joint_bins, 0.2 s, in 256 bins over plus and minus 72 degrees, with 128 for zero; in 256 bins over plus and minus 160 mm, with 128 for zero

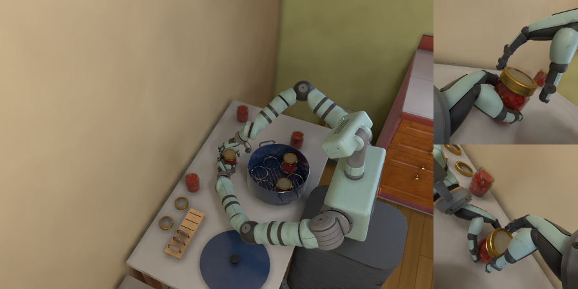R joints 110 48 -108 93 82 -48 80, 606 -92 931, 0 -1 -100, 96 26 0, 77, tips 12 -5 105, 18 84 105, 4 84 105. L joints 65 23 -60 60 138 -23 7, 607 -95 879, -23 -92 -33, -97 24 0, 60, tips 12 -5 104, 18 -76 105, 3 -78 105. Torso joints 218. Base. Camera 105 937 2345, 32 -57 -76, -90 -44 -4

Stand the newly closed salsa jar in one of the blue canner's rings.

119 133 139 122 153 142 60 243 128 128 128 128 128 128 128 128 128 128 128 128 128 128 128 128 141 128 128 128 128 128 128 128 128 128 128 128 128 128
